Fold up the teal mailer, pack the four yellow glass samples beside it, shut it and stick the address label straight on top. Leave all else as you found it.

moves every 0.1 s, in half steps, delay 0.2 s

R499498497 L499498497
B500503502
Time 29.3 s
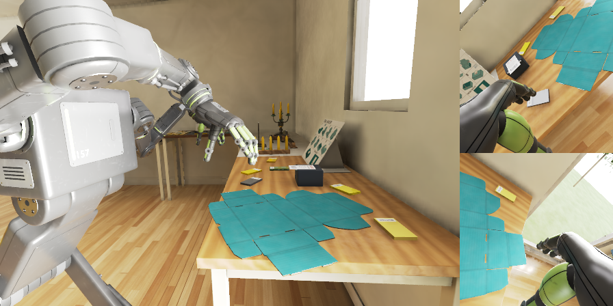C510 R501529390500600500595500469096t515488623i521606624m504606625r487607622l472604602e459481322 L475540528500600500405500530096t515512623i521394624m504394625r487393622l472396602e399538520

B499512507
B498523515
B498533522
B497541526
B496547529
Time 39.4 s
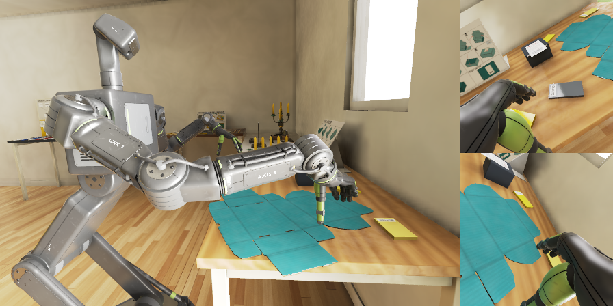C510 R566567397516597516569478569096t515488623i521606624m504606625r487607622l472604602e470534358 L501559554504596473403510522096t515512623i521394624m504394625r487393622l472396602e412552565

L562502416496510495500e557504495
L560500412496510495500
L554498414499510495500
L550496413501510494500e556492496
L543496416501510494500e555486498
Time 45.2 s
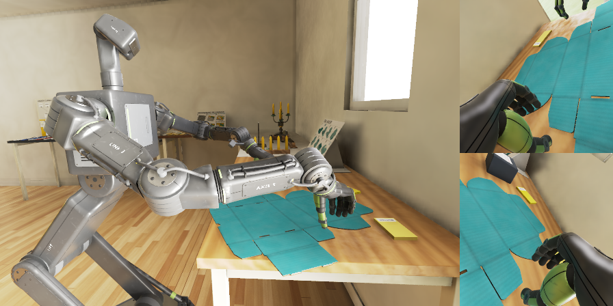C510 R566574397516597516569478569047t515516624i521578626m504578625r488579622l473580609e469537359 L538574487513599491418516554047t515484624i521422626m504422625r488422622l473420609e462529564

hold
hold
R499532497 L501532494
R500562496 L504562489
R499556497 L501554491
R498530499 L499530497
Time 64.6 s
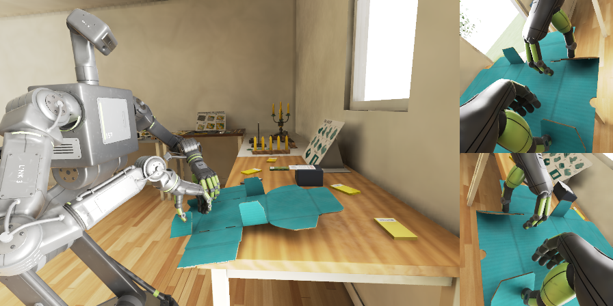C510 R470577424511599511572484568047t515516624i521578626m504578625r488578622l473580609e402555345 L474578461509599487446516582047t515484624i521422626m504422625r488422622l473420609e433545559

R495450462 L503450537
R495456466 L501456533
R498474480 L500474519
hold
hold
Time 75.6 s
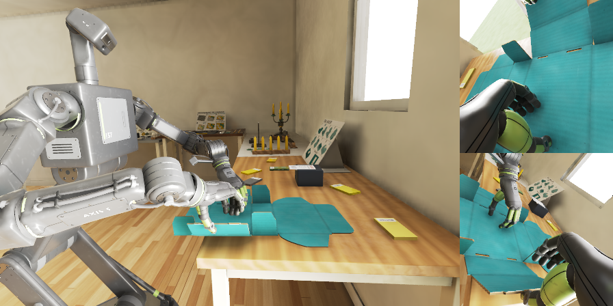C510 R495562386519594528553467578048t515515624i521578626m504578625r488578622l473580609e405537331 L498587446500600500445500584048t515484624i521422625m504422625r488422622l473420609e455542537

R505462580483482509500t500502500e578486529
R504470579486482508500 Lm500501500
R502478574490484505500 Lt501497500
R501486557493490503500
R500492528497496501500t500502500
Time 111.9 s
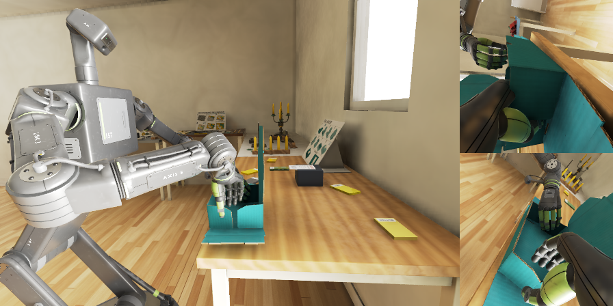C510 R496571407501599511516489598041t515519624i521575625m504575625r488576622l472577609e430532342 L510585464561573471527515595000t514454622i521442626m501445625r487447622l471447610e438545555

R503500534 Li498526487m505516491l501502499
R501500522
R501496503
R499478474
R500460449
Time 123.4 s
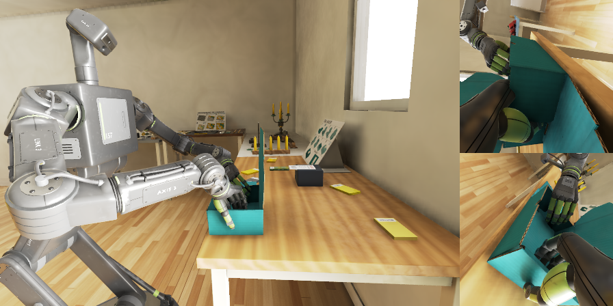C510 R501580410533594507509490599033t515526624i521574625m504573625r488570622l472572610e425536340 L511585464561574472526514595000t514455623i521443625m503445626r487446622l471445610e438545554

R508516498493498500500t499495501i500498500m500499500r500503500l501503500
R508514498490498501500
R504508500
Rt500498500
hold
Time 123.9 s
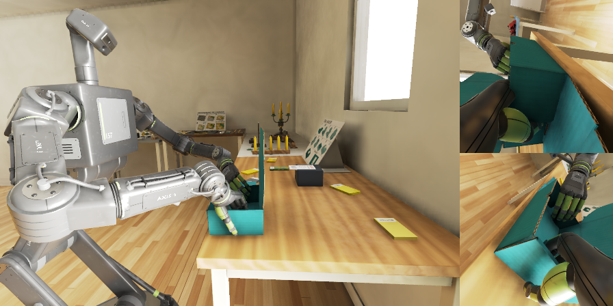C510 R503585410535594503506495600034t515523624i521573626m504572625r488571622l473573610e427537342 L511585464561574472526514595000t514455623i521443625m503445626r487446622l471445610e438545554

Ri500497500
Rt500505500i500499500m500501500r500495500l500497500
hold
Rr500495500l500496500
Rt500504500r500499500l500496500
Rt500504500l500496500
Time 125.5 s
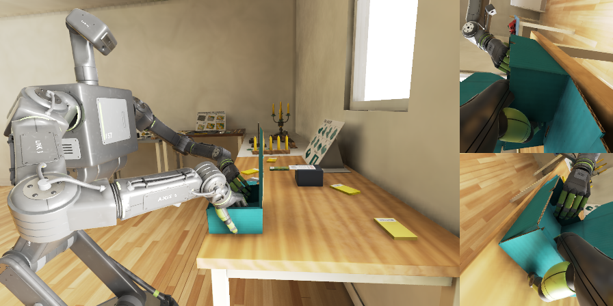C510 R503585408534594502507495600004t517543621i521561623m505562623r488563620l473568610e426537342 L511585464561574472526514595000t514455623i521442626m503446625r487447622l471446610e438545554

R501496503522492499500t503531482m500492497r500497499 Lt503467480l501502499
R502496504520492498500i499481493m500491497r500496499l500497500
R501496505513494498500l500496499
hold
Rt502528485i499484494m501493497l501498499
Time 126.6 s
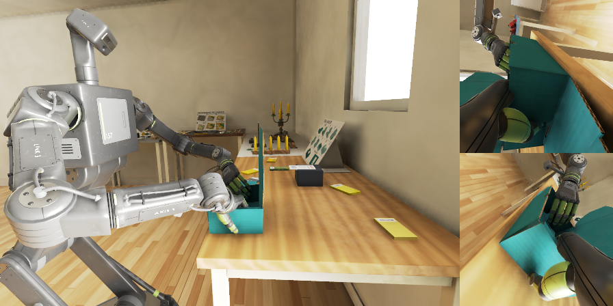C510 R504585408534592518500481598003t516543621i520561624m504561624r488562621l472563610e424540342 L511585465562574472526515595000t514455623i521442626m503446625r487447622l471446610e438545555

Rt502516493i500492497m500497499r500499500l500498500
Rt504532482i500483493m500492497r500496499
Rt505537477i499481492m500490496r501495498l500497499
Rl501496499
hold
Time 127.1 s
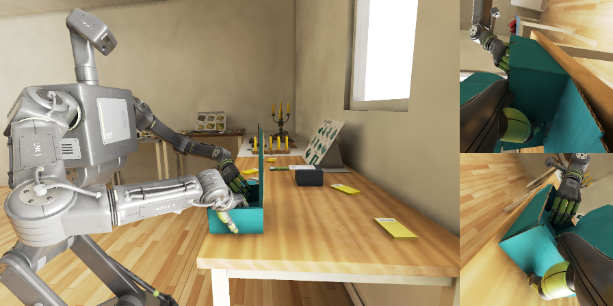C510 R504585408535593514502484599003t517542622i521560624m504561624r487562621l472563609e424539342 L511585465562574472526515595000t514455623i521442626m503446625r487447622l471446610e438545555

Rt505535478
hold
Rr500496499
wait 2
R502500508488506500500t502519491i501490497m500495498r500498499l501498500e513484498
R503500511478510501500t500501501i502501501m500501501r500500501l501499500
R502500508483508501500t502518493i502493498m500496499r500498500l500499500
Rt504534481i501484494m501492497r500496499l500498500
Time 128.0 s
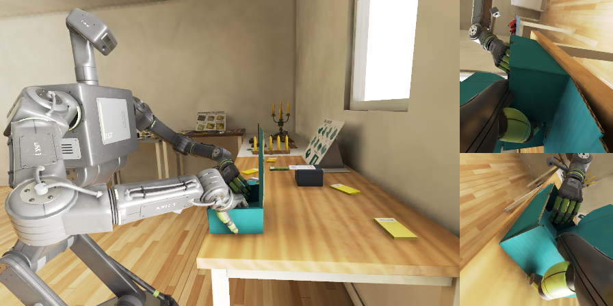C510 R504585409535593508504490599004t516542622i519561624m504561624r488561621l472562609e427536341 L511585465562574472526514596000t514455623i521442626m503446625r487447622l471446610e438545554

Rt505539476i500481492m501490496r500494498l500497499
Ri499481492m501490496l501497499
Rt505538476r501494498l501497499
R500502504503500499500
R499500502510498499500
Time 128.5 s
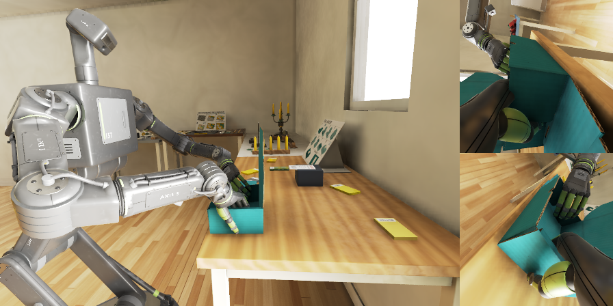C510 R504585409535594502506496600003t517542623i521560624m505560624r487561621l473561609e427536342 L511585465562574472526515596000t514455623i521442626m503446625r487447622l471446610e438545554

R497500501519494500500
R497498501522494499500
R497498501522494499500
hold
R500496504505500499500
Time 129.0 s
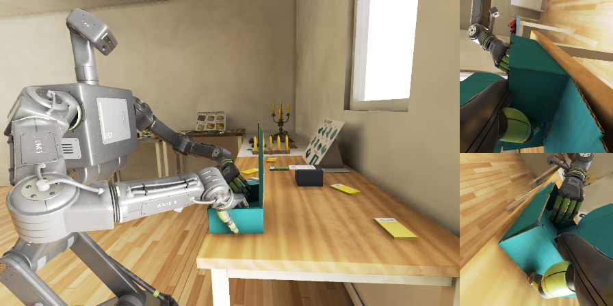C510 R504585408535593515501483599003t517543623i521560624m505561625r488561622l473562609e424538341 L511586465562574472526515595000t514455622i521442626m503446625r487447622l471446610e438545554

hold
hold
R500498504502502485500t504532481i499484493m500491496r500495498l502496499
R501498503499502471500t502526487i499488495m500493497r500496499l502497499
R501496503497504466500t501522490i499490497m500495498
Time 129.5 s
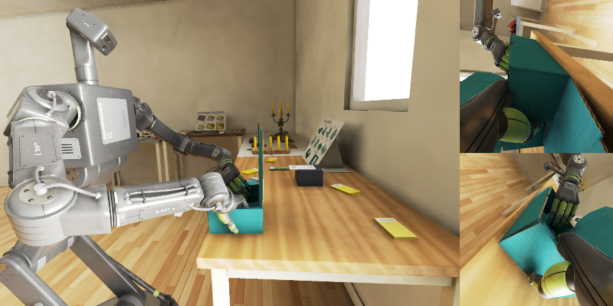C510 R504585408538591517500481598003t517542623i521560624m505561625r488561622l473563609e423539341 L511586465561574472526515595000t514455622i521442626m503446625r487447622l471446610e438545554

R503496502496504465500t501519492i499491497l501498499
R503498502495502462500t499517493i500493498m500496498
R502504501495502462500t496516493i500494498l499499500
R500512500497502475500t495515493i500495498m500497498r501497499l499500500
R498522499t494515494
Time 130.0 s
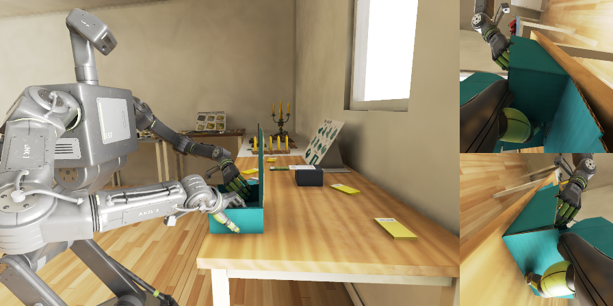C510 R506583408563577511498487599005t521541624i521560625m505561625r487561622l474563609e416540338 L511585465562574472526515595000t514455622i521442626m503446625r487447622l471446610e438545554

R498528499t494514494i499496499
R498532499t497513495i500496499m499497499r500497499l499500500
R498532499497498489500
hold
R498526499t497512495m500498499
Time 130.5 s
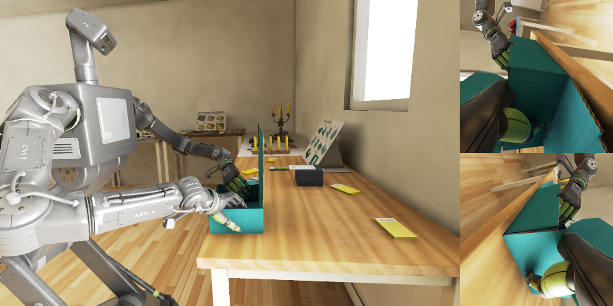C510 R506583408564576511499487599005t520541624i521560624m504561625r488561622l473563609e416541338 L511586465562574472526515596000t514455623i521442626m503446625r487447622l471446610e438545554

R498520499
R498518499t497512496
Lt503467481i498529484r500503499
hold
hold
Lt502475487i499522489m502513492l500502499
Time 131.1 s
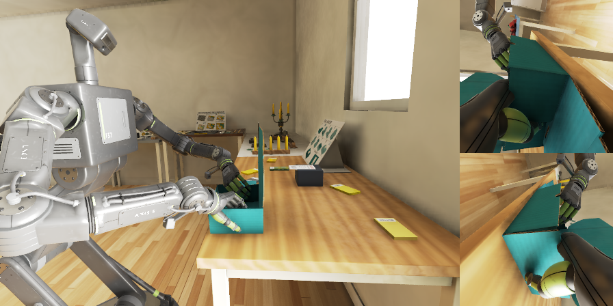C510 R506583408564576511498487599005t520540624i521561625m504561625r488561622l473563609e416541338 L511586465562574472526515595000t514455623i521442626m503446625r486447622l471446610e438545554

Lt500491497i500508498m501505498r500501500l500501500
Lt500501500i500499500m499499500r500499500l500499500
Lt500503500i501497500m497497500r500496500l500497500
Lt500505500i500496499m499495499r500495500l500494500
Lt500514501i500490499m500489499r501488500l500487500
Lt501517501m500491500r501489499l501490500
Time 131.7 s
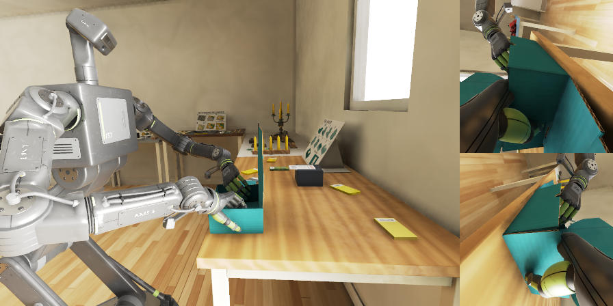C510 R506583409564576511498487599005t520540624i521561625m504561625r488561622l473563609e416541338 L511586465561574472526515595002t514458623i521439626m503443626r486445622l471445610e438545554

Lt501511501i500497500m500495500l500493499
Li500502500l501497499
Lm501500500
Lt500499500
hold
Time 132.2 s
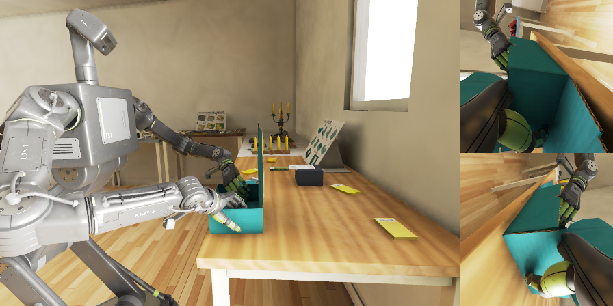C510 R506583409564576511498487599005t520540624i521561625m504561625r488561622l473563609e416541338 L511586465560574472526515595024t515473624i521433625m503434625r487433621l472433609e438545554

L496508502r500501500
L483490509
L468472514e485476533
L465458516
L467454515502500501500t500505500i500496500m500496500r500496500l500496500
L483450509502498513500
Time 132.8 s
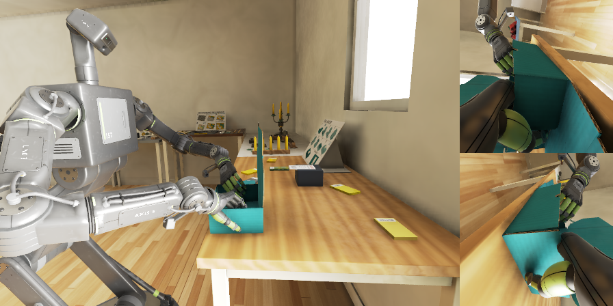C510 R506583409564576511498487599005t520541624i521561625m504561625r488561622l473564609e416541338 L506582467561574472526515595023t515472624i521434625m504434625r487434621l472432609e435541560

L500446500504494524500t501505500
L509448496507492527500t501502500
L512446496507494527500t501500500
L512446496506494529500t500499500
L508448498504492528500t500504500i500495500m500495500r500494500l500494500
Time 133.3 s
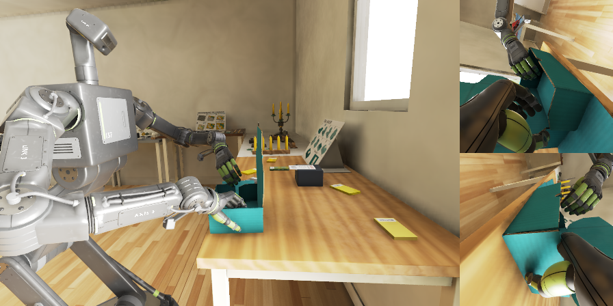C510 R506583409564576511498487599006t520541624i521561625m504562625r488562622l473564609e416541338 L503568468549584477520515597033t515478624i521430625m504430625r487430621l472428609e442535560

L503464511501490526500
L498482522494490525500
L494490529492488525500
L494492529492488525500
L496492530492488525500
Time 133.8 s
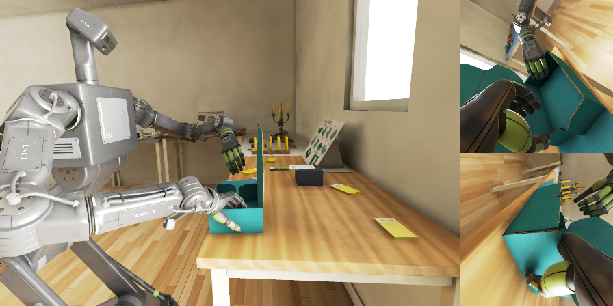C510 R506583409564576511498487599006t519541624i521561625m504562625r488562622l473564609e416541338 L503559471527594480507519598041t515481624i521425625m504425625r487424621l472422609e445530560

L495492527490488524500
L496490530491488523500
L495492527494490522500
L497494517496494514500
hold
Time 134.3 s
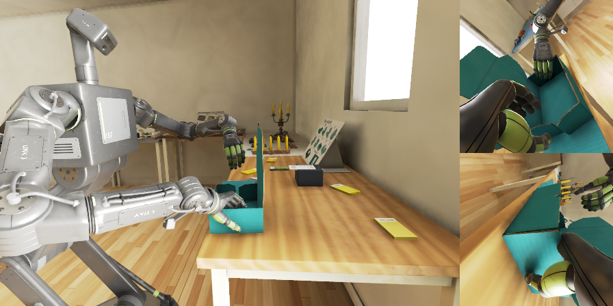C510 R506583409564576511498487599006t519541624i521561625m504562625r488562622l473564609e416541338 L501557480508596474491527596042t515481624i521425625m504425625r487424621l472422609e442529563

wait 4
L501500498
hold
L501500498
hold
hold
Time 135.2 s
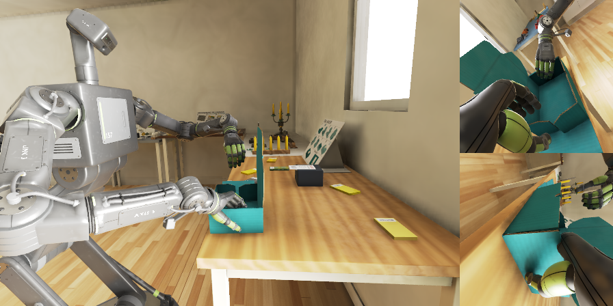C510 R506583409564576511498487599006t519541624i521561625m504562625r488562622l473564609e416541338 L501556481504596473488528595042t515481624i521425625m504425625r487424621l472422609e442529564

L505526473509510505500
L509552450515518509500
L508558451514514508500
L501554468510506506500
L497554477510502503500
L496550476510498503500
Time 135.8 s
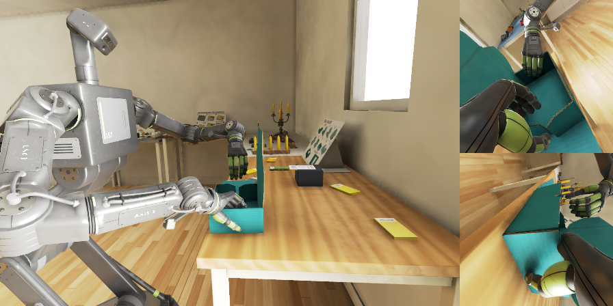C510 R506583409564576511498487599006t519541624i521561625m504562625r488562622l473564609e416541338 L502569472496598482496518598042t515481624i521425625m504425625r487424621l472422609e450534553

L498534461510494506500
L499514448509490505500e524502468
L497502442508492507500e528496465
L493498446503498511500
L484494453
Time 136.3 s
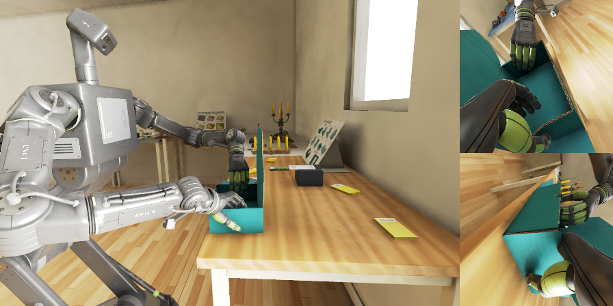C510 R506583409564576511498487599006t519541624i521561625m504562625r488562622l473564609e416541338 L501577461490599490491509599042t515482624i521425625m504425625r487424621l472422609e455536544

L473494463
L468494476
L466496487t500499500
L468498495
L472500500
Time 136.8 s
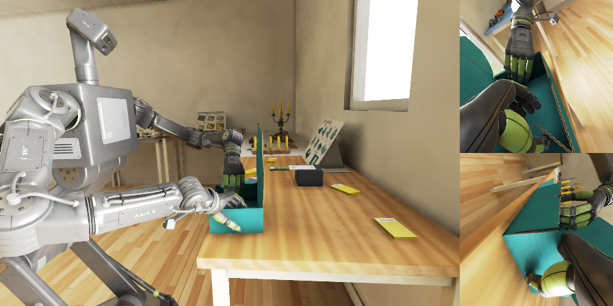C510 R506583409564576512498487599005t519541624i521561625m504562625r488562622l473564609e416541338 L494576452488599490490508599042t514482624i521425625m504425625r487424621l472422609e456537541

L482500503
L492498502
L496498500t502500501
L503498499
L527498502
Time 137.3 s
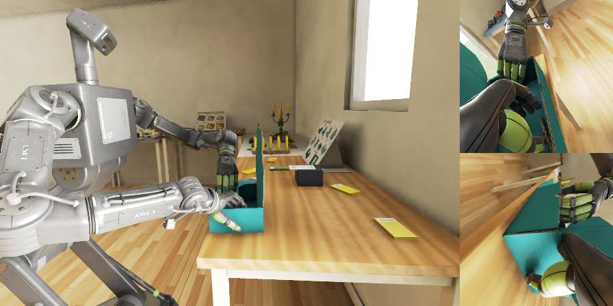C510 R506583409564576512498487599005t519541624i521561625m504562625r488562622l473564609e416541338 L490576452488599490490509599041t514481624i521425625m504425625r487424621l472422609e455538543

L551496508
L552496534500500493500t501500500
L538494560499500486500
L519482565495502485500t500500499
L508468556488504488500
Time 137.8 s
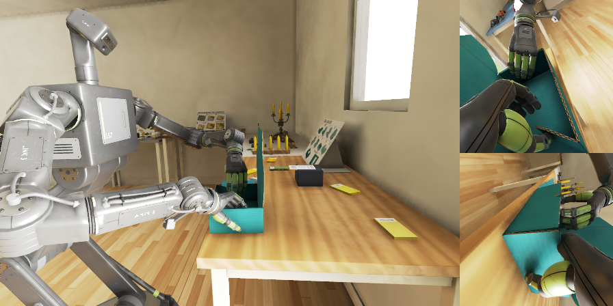C510 R506583409564576512498487599005t519541624i521561625m504562625r488562622l473564609e416541338 L501575460492599490491509599041t516481625i521425625m504425625r487424621l472422609e455536544

L503462549486506489500
L504466551485506491500t499500500
L508476568483498494500
L514486585479492497500e453490551
L517492592478490498500
